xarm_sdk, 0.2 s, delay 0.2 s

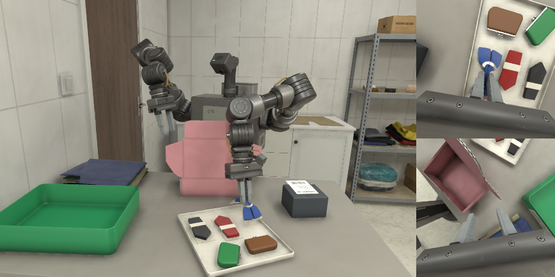R 528 -71 251, 2 26 -97, 100 -8 0, 46. L 625 271 78, 19 18 -97, 70 -72 1, 8. Base. Camera 1455 500 504, -89 -39 -26, -40 91 2
right.set_servo_cartesian([527.9, -71.0, 251.2, -180.0, -14.9, 85.3])
right.set_gripper_position(353)
left.set_servo_cartesian([625.2, 271.1, 78.2, 179.7, -14.9, 44.2])
left.set_gripper_position(65)
base.move(0.0, 0.0, 0.0)

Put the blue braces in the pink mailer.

right.set_servo_cartesian([527.8, -71.1, 251.3, -180.0, -14.9, 85.3])
left.set_servo_cartesian([607.2, 279.7, 92.0, 180.0, -14.4, 40.1])
left.set_gripper_position(33)
